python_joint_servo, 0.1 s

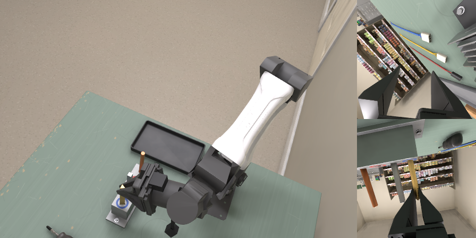R joints 72 -26 151 5 158 37, 274 -116 120, 97 -1 -24, 0 100 -2, 11. L joints -40 -43 151 30 43 7, 285 322 115, 83 -26 -50, -12 78 -61, 75. Camera 132 216 845, 11 -62 -78, -93 -34 15
right.servo_j([1.261, -0.459, 2.634, 0.093, 2.754, 0.638])
right.gripper.move(0.011)
left.servo_j([-0.703, -0.755, 2.630, 0.515, 0.749, 0.115])
left.gripper.move(0.075)

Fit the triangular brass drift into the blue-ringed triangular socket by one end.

right.gripper.move(0.022)
